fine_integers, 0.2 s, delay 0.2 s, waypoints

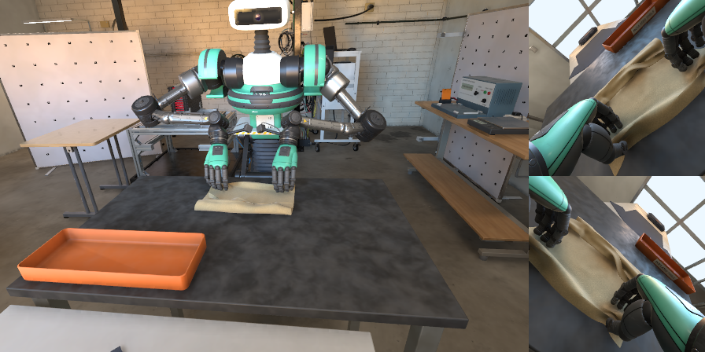R 407 -95 15, 0 1 -100, 99 12 0, 23, tips 14 24 124, 21 63 125, 4 62 125, -13 61 122, -28 60 109. L 410 94 15, 0 0 -100, -99 15 0, 22, tips 14 -26 125, 21 -63 125, 4 -63 125, -12 -60 122, -28 -70 110. Base. Camera 1232 164 438, -90 -13 -42, -13 99 -4
40659,-9535,1469,-20842,-23425,-30,2346,1430,2381,12449,2131,6253,12518,391,6200,12488,-1283,6062,12173,-2810,6005,10898,40963,9401,1491,20413,-23864,-20,2217,1439,-2566,12453,2059,-6316,12540,418,-6250,12503,-1215,-6011,12191,-2754,-6978,10964,0,0,0

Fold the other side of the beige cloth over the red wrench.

41436,-9527,1055,-20878,-23435,-44,838,1462,3323,12366,2133,5600,12522,392,5549,12493,-1283,5720,12171,-2800,5826,10896,41607,9404,1068,20405,-23851,-88,816,1539,-3166,12453,2062,-5650,12538,419,-5589,12504,-1214,-5592,12187,-2763,-6042,10967,8,-25,2
